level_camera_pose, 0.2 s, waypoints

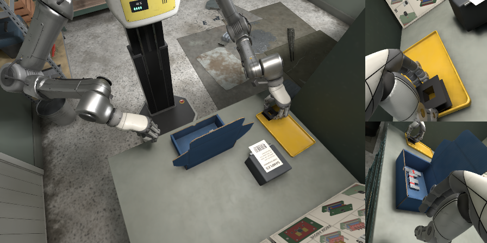R -157 634 321, 14 99 -6, 99 -14 -4, 24, tips 15 30 134, 25 70 135, 7 71 135, -11 71 131. L 393 729 477, 0 100 0, -61 0 80, 39, tips 14 -24 133, 25 -77 135, 7 -81 136, -11 -74 132. Base. Camera 766, -3 86 51, 100 3 0
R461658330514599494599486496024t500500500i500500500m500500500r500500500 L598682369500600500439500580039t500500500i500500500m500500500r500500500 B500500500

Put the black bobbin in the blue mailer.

Rr500499500 L598673370500600500439500580024t500477494i498514497m499509498r500499500
